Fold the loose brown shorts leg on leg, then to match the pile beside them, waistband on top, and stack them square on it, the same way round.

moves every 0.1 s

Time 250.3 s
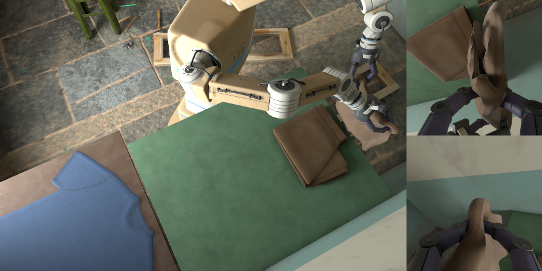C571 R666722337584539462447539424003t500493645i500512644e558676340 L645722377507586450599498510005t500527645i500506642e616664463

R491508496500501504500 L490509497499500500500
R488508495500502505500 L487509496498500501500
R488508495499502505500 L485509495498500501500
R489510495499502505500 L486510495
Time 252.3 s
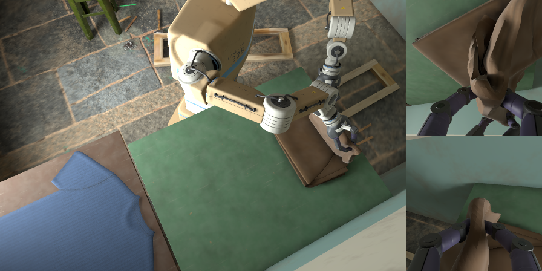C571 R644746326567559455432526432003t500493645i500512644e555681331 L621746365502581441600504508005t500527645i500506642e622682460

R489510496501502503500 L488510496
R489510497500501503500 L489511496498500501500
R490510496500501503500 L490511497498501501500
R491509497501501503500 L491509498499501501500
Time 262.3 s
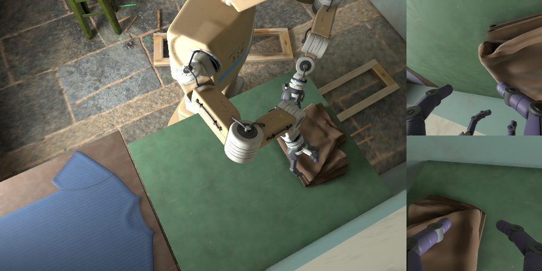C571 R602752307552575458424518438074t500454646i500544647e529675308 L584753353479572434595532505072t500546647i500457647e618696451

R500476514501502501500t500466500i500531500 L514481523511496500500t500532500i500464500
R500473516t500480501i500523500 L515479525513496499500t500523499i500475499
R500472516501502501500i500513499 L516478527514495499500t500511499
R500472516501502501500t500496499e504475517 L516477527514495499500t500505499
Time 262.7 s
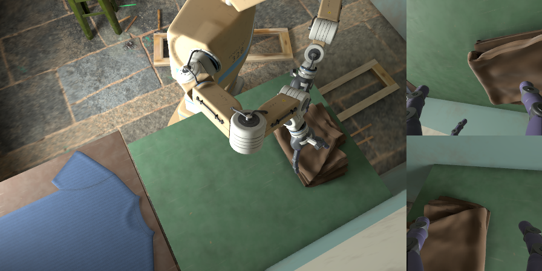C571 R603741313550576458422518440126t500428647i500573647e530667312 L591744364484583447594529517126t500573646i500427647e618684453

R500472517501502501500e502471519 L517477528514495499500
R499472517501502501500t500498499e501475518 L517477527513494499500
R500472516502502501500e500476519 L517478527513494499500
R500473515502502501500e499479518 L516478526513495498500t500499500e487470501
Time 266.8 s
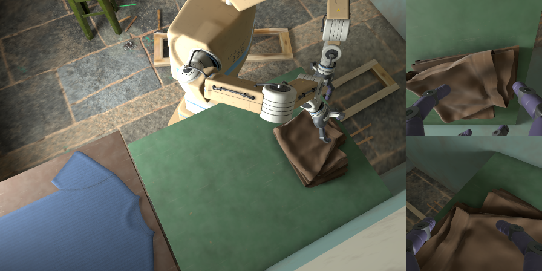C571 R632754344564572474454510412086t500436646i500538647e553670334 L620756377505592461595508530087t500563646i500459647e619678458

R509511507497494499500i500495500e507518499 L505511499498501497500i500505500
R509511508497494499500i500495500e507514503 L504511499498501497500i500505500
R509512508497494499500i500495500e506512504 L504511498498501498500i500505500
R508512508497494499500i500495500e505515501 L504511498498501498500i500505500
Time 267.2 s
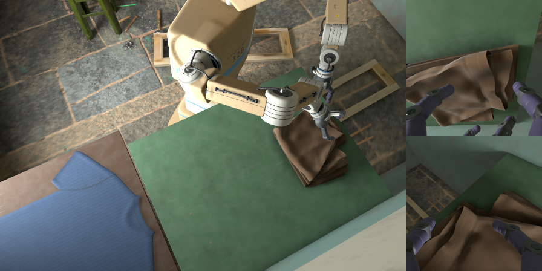C571 R637760347567571477462506408080t500436646i500533647e556676335 L623761376507591458596506529082t500563646i500465647e620682458

R507510507497494499500i500494500e505519498 L504510498498501498500i500505500
R506509506497495499500i500494500e503515499 L503509499498501498500i500506500
R505507504498496499500i500494500e504510502 L503507499499501498500i500506500
R504506504498497500500i500494500e503508503 L502505500499501498500i500506500
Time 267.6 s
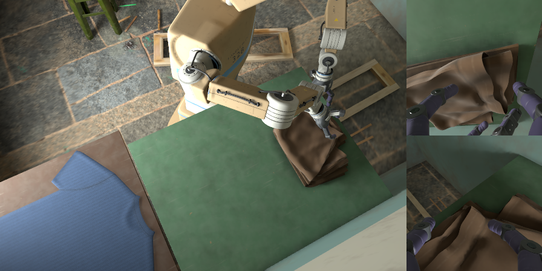C571 R640764349569569479468503405075t500436646i500527647e558682335 L624765375509589456596504527077t500563646i500470647e621685457

R502504503499498500500i500494500 L501504500i500506500
R501502503499498500500i500494500 L500503500499500499500i500506500
R500501502i500494500 L500501500i500506500
Ri500494500 Li500506500
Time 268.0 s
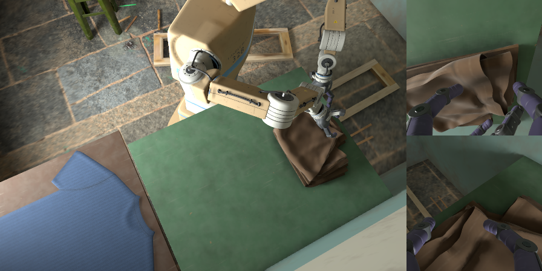C571 R641766350570569480471501404068t500436646i500520647e558683336 L625767374510589455596502526070t500563646i500477647e621686457

R499499501i500494500 Li500506500
Ri500494500 Li500506500
Ri500494500 Li500506500
Ri500494500 Li500506500
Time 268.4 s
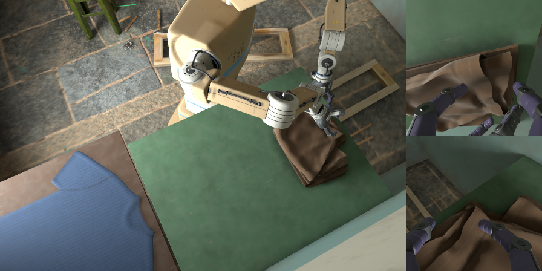C571 R642766350570569480471501404060t500436646i500513647e558683336 L625767374510589455596502526063t500563646i500484647e621686457

Ri500494500 Li500506500
Ri500494500 Li500506500
Rt500507500i500497499 Li500506500
Rt500517500i500491496 Li500506500
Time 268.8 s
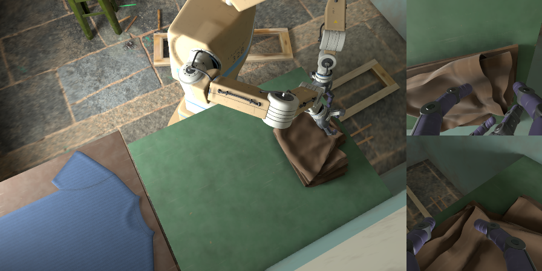C571 R642766350570569480471501404053t500437646i500507647e558683336 L625767374510589455596502526056t500563646i500491647e621686457

Rt500510500i500498500 Lt500486500i500506497
Rt500511500i500499501 Lt500490500i500503500
Rt500507500 Lt500487500i500502500
Lt500491500
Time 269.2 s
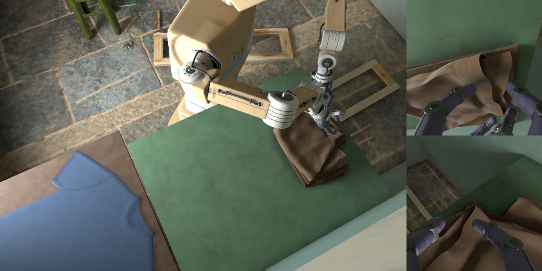C571 R642766350570569480471501404036t500453646i500504647e558683336 L625767374510589455596502526040t500552646i500495647e621686457

Rt500505500 Lt500492500
Rt500504500 Lt500494500
Rt500504500 Lt500496500
Rt500505500 Lt500495500
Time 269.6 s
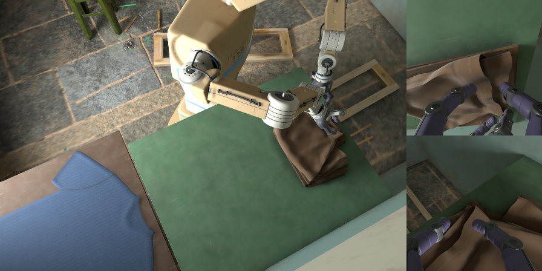C571 R642766350570569480471501404031t500458646i500505647e558683336 L625767374510589455596502526032t500544646i500496647e621686457

Rt500505500 Lt500495500
Rt500505500 Lt500495500
Rt500505500 Lt500495500
Rt500505500 Lt500495500
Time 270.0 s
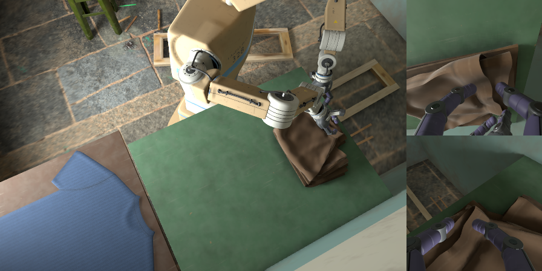C571 R642766350570569480471501404024t500464646i500505647e558683336 L625767374510589455596502526025t500538646i500496647e621686457

Rt500506500 Lt500495500
Rt500506500 Lt500494500
Rt500506500 Lt500494500
Rt500506500 Lt500494500
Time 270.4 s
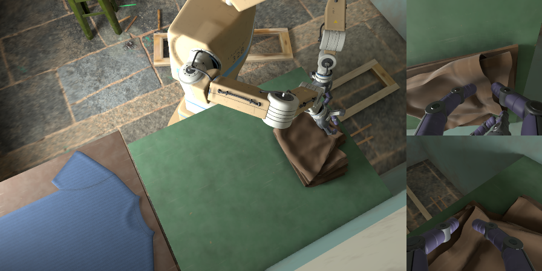C571 R642766350570569480471501404018t500470647i500505647e558683336 L625767374510589455596502526020t500532647i500496647e621686457

Rt500506500 Lt500494500
Rt500506500 Lt500494500
Rt500506500 Lt500494500
Rt500506500 Lt500494500
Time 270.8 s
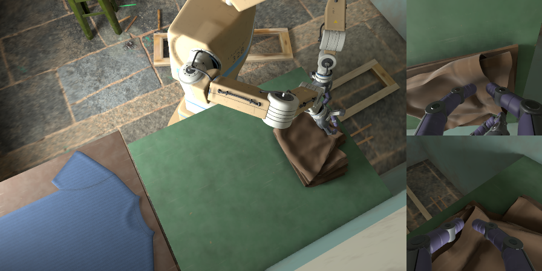C571 R642766350570569480471501404011t500477647i500505647e558683336 L625767374510589455596502526012t500525647i500496647e621686457

Rt500506500 Lt500494500
Rt500506500 Lt500494500
Rt500506500 Lt500494500
Rt500506500 Lt500494500
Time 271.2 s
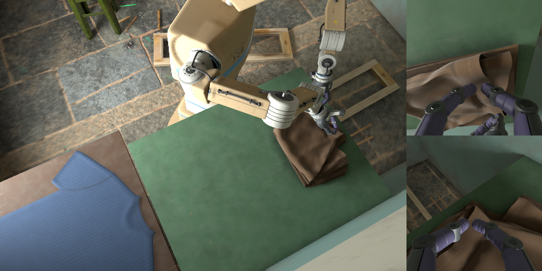C571 R642766350570569480471501404004t500485647i500505647e558683336 L625767374510589455596502526005t500518647i500496647e621686457

R499500501t500506500 L499500500t500494500
R499503500t500506500e500509497 L499503500t500494500
R499507500t500506499e501514496 L499506500t500494500
R499510500500499499500t500509495i500487493e501514496 L499508500t500494500
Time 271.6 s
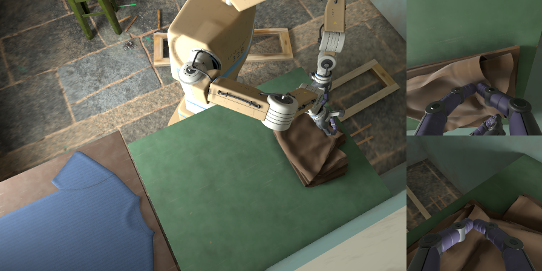C571 R642768350569569480471501404000t500492647i500506648e558686335 L625769374510589455596502526000t500510647i500495647e621687457

R499511500t500508496i500487494e501512498 L499509500t500492497i500511495
R499511500t500503498i500493497e503512500 L499509500t500483491i500526486
R500509501t500509496i500484493e503511501 L500508500t500475484i500537474
R500506501t500518490i500472483 L500506500i500537473
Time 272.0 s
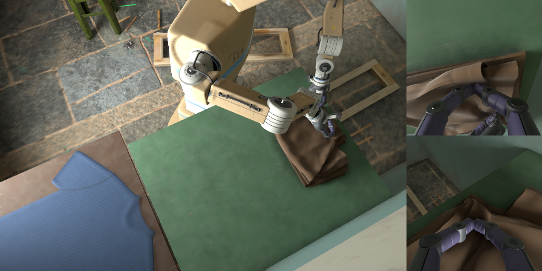C571 R642773350570569480472501404000t500492646i500505647e559691334 L625773374510589455596502526000t500507646i500496647e621691456

R499503501t500525485i500463474 L499503501i500537474
hold
Rt500524486 L499499501
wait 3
R500499500 L499500500
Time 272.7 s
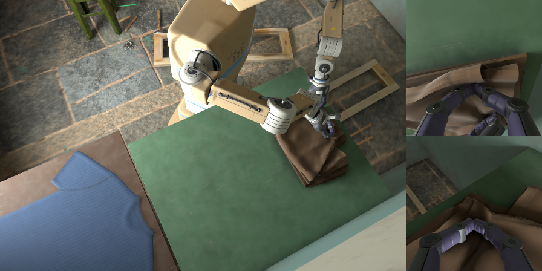C571 R642775350570568480472501404000t500493645i500503646e559691334 L626775374510589455596502526000t500506646i500497647e621691456

R500500500
hold
R500500500
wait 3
R500500501
L499500500
hold
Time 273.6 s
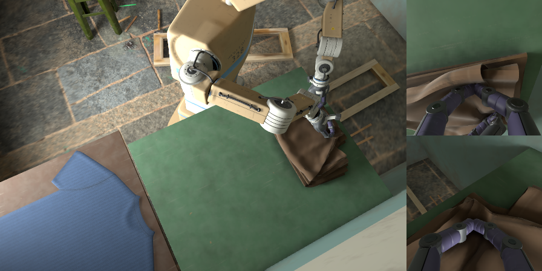C571 R642775350570568480472501404000t500493645i500503646e559692334 L626775373510589455596502526000t500506646i500497647e621691456

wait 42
R500500500
R501500500 L500500501
R501499501 L502500501
R502499501 L503500500
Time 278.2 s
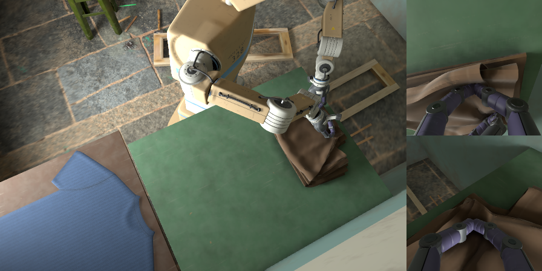C571 R643775349570568480472501404000t500493645i500503646e559692335 L626775373510589455596502526000t500506645i500496647e621691456

R504499501 L504500501
R504499501 L505500501
R503498501 L506500501
R503498501 L505500502
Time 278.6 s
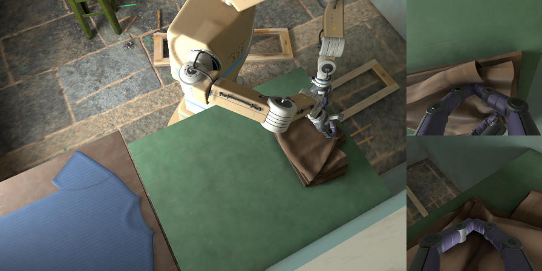C571 R644775349570569480472501404000t500493645i500503646e560692336 L628775373510589455596502526000t500506645i500496647e621692456

R504498501 L505500502
R504498501 L505500502
R503498501 L505500502
R503498501 L506501502
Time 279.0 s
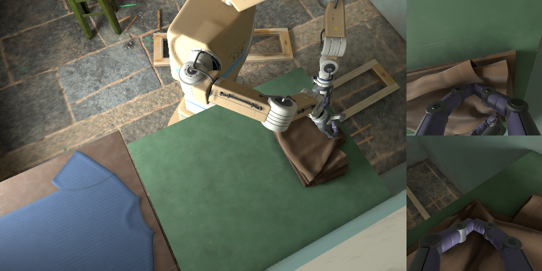C571 R646775349570569480472501404000t500493645i500503646e560693337 L630775373510589455596503526000t500506645i500496647e621692456

R503498501 L505500502
R503499501 L505500502
R502498501 L505500502
R501498500
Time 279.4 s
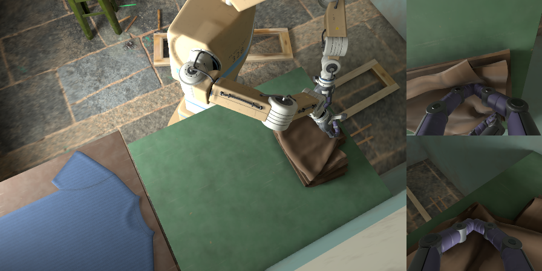C571 R648774350570569480472501404000t500493645i500503646e561693337 L632775374510589455596503526000t500506645i500496647e621692457

hold
hold
R499494501 L501496502
R499489501 L500491502
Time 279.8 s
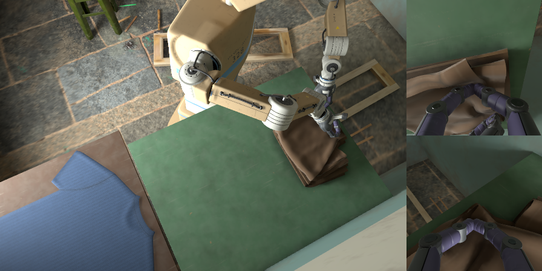C571 R648773350570568480472501404000t500493645i500503646e561693337 L632774374510589455596502526000t500506645i500496647e621692457

R498485501 L499486502
R497483500 L498482501
R497482500 L498481501
R497482501 L499481502
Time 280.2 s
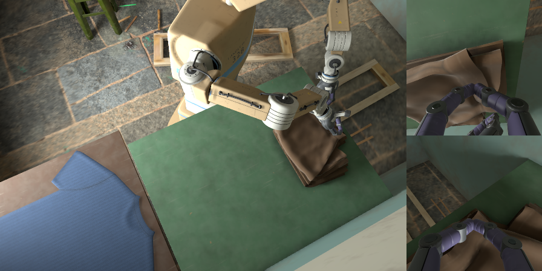C571 R647767349570568480472501404000t500493645i500503646e560688336 L632768374510589455596502526000t500506645i500496647e622687458

R497484501 L499484502
R498487500i500466475 L499487502
R499492500 L499493501t500479487i500532477
R499497501t500521487i500470478
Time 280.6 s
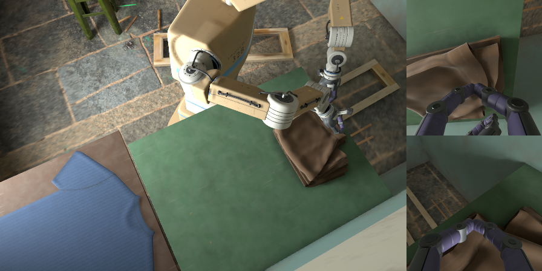C571 R647762349570568480472501404000t500493645i500503646e559685336 L632763374510589455596502527000t500506645i500497647e622684459

Rt500514492i500478486 Lt500483490i500526483
Rt500507495i500487492 Lt500489493i500518489
Rt500502498i500493496 Lt500493496i500512493
R497497500t500487504i500511504 L498497501t500510503i500493502
R495495499500501500500t500455507i500547508 L496496502t500543507i500455507
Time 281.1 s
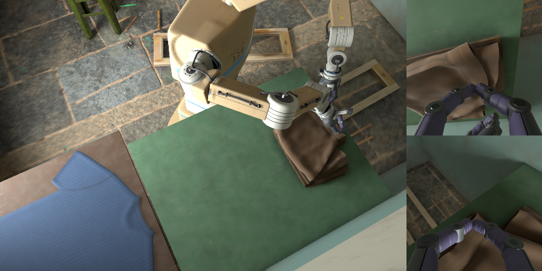C571 R646762349570569480472501404004t500486647i500507648e558684335 L632762374510589455596502526000t500512647i500495647e621684459

R491491497501503500500t500440503i500570502 L495493502501499501500t500564502i500434503
R488488496502504501500t500444496i500563496 L493491503t500557497i500435498
R484485494503505501500t500470494i500537492 L490488503502499502500i500460493
R480483493503506501500t500487495i500513494 L489486504502499503500t500512495i500484494
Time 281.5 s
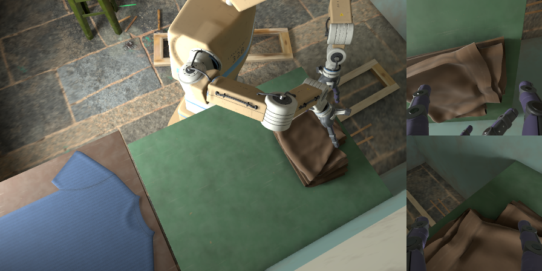C571 R642758347568570479467503406126t500426647i500572649e556681333 L629759375509590457596504528126t500573648i500429649e621682459

R479481492503507501500 L488485504502499503500
R479480492504508501500 L487485505503499503500t500501499
R478480491504508502500t500501500 L487484505503499503500
R478480491503507502500 L488484504503499503500t500499501
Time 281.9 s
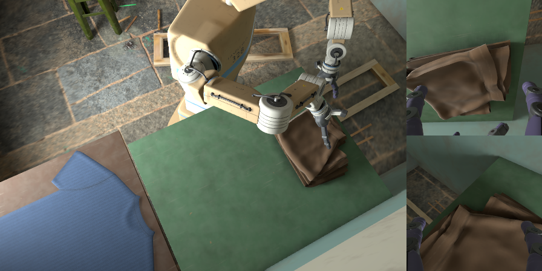C571 R633750343565572475457508410126t500423645i500575646e551674328 L624753377506591460595507530126t500576645i500425647e620678458

R478480492503507501500i500499500 L488485504503499503500i500501500
R478480492503508501500t500502500 L487484505502499503500t500498501
R478480492503508501500 L487484505502499503500t500499500
R479480492503507501500t500501500 L488485505503499503500
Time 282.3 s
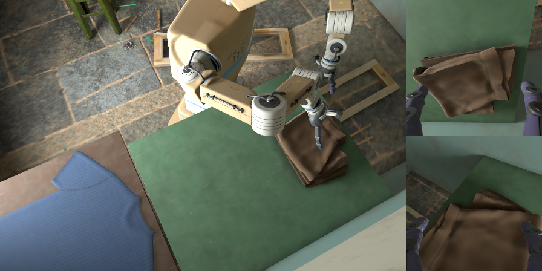C571 R622741339561574472446512417126t500426646i500574647e545668325 L618746379502593464594510532126t500575646i500426647e618673458

R478480492503507501500 L487484504503499503500
R478480492502508501500e487484498 L488484504503498502500e493488497
R478480492502508501500e486478503 L488485505503498502500e493488498
R478480492503508501500e484479502 L488484506502499503500
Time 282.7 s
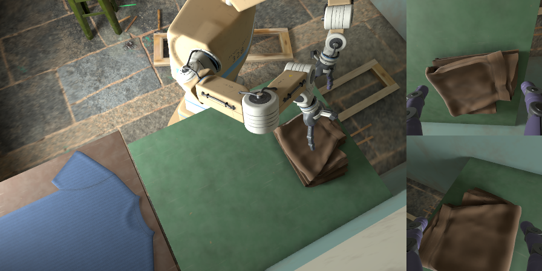C571 R612732335557576468437515424126t500426646i500574647e539660324 L613740381500595468593512534126t500575646i500426647e615668457

R478480492503508501500e483481501 L487484505502499503500
R479481493502508501500e483480503 L488484504503499503500
R479481492502508501500e483482503 L488485505503499503500
R480481493502507501500e482484503 L488486505502499503500
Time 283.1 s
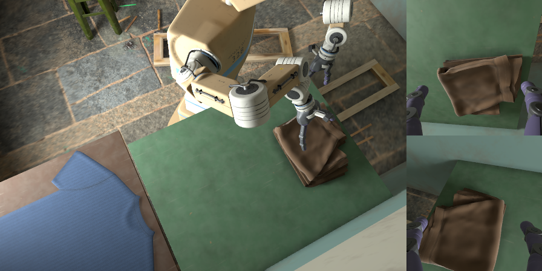C571 R603725331553577465429518432126t500426646i500574647e530651324 L608733382496596471592515537126t500575646i500426647e613664457

R483484494502506501500e484485504 L490488504502499502500
R486487496501505500500e488489503 L493490504502499501500
R491491498501503500500 L495493503e494492499
R495494500500502500500 L497496502501500501500e495493500
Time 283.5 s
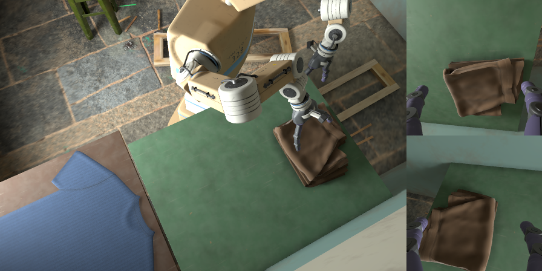C571 R598720329550578463425519437126t500426646i500574647e524646325 L605730383495596474591515538126t500575646i500426647e610661457

R497496501500501500500 L499497502e497497499
L499498502e499500500
hold
hold
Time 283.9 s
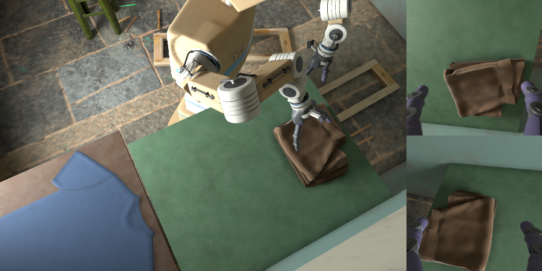C571 R598720329550578463424519438126t500426646i500574647e523646325 L605730383494596474591516538126t500575646i500426647e609660457

hold
hold
hold
hold
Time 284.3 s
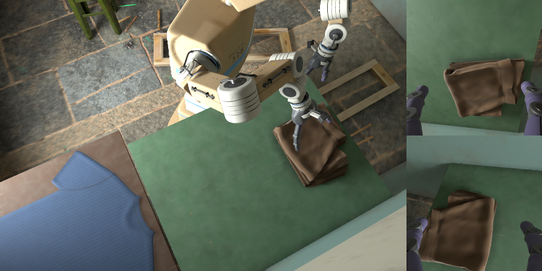C571 R598720329550578463424519438126t500426646i500574647e523646325 L605730383494596474591516538126t500575646i500426647e609660457

hold
hold
hold
hold
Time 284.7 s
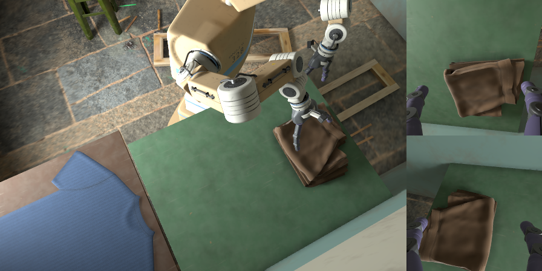C571 R598720329550578463424519438126t500426646i500574647e523646325 L605730383494596474591516538126t500575646i500426647e609660457

done
